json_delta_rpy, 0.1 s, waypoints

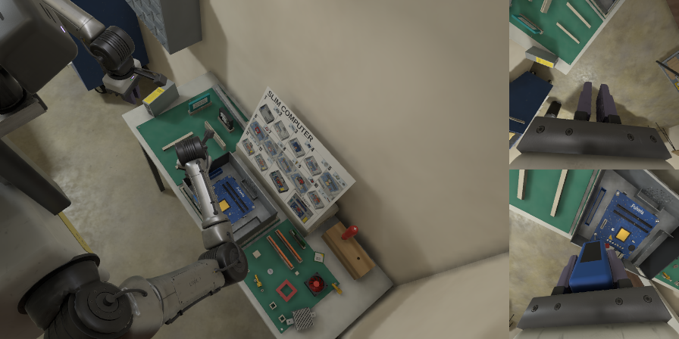R 445 40 214, 13 7 -99, 53 -84 1, 42. L 390 231 463, 0 0 -100, -91 -41 0, 12. Base. Camera 178 -395 1254, 35 27 -90, 72 -69 8

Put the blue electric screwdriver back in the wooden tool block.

{"right": {"position": {"x": 0.6, "y": -8.5, "z": 1.1}, "rotation": {"roll": 0.0, "pitch": 0.0, "yaw": -0.4}, "grip": 0.34}, "left": {"position": {"x": -0.3, "y": 0.1, "z": 0.0}, "rotation": {"roll": -0.7, "pitch": 0.0, "yaw": 0.6}}, "base": {"forward": 0.0, "left": 0.0, "turn_left": 0.7}}
